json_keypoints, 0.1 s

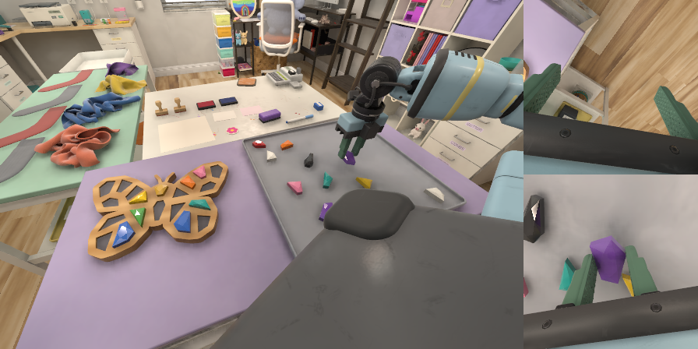R 350 -543 66, 1 1 -100, -44 -90 -1, 34. L 413 335 286, 0 0 -100, 0 100 0, 110. Base. Head -43 46. Camera 198 -55 431, 51 -47 -72, -68 -73 0
{"right": {"points": [349.5, -544.2, 185.8, 362.1, -519.1, 66.1, 338.2, -567.9, 65.6]}, "left": {"points": [413.4, 335.4, 406.0, 413.4, 400.4, 286.1, 413.4, 270.4, 286.0]}, "base": [0.0, 0.0, 0.000], "head": [-0.749, 0.800]}

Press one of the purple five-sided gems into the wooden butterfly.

{"right": {"points": [374.5, -514.2, 198.2, 384.4, -493.4, 78.3, 364.5, -534.7, 78.2]}, "left": {"points": [413.6, 335.5, 405.9, 413.6, 400.6, 285.9, 413.6, 270.6, 285.9]}, "base": [-0.1, -0.1, 0.000], "head": [-0.747, 0.800]}
